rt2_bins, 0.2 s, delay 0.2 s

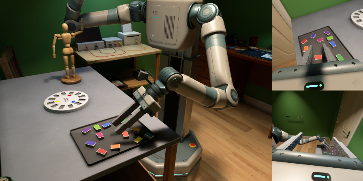R 410 -117 530, 28 93 -22, 95 -31 -10, 128. L 731 220 52, 64 -41 -65, -54 -84 0, 42. Base. Camera 1177 674 495, -70 -58 -42, -64 77 1

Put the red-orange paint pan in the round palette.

0 128 128 128 128 128 128 0 119 135 126 130 130 126 171 128 128 128
